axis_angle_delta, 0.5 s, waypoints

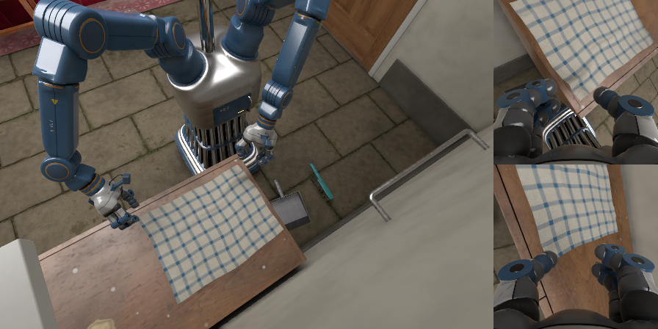R 439 -504 913, 59 28 -75, 80 -31 51, 46, tips 0 -35 116, 15 33 117, -15 33 118. L 464 -95 913, 32 -52 -80, -50 -80 32, 45, tips 0 34 116, 15 -33 117, -15 -33 118. Camera 742 -346 1675, -31 26 -91, 52 85 7

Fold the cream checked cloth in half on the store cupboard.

right position: 6.8 0.8 -0.3; rotation: -0.61 0.75 0.24 21.7; gripper: 4.6; thumb: 0.0 0.0 0.0; index: 0.0 0.0 0.0; middle: 0.0 0.0 0.0
left position: 5.3 -2.3 -0.2; rotation: 0.51 -0.06 -0.86 33.0; index: 0.0 -0.1 0.0; middle: 0.0 0.0 0.0
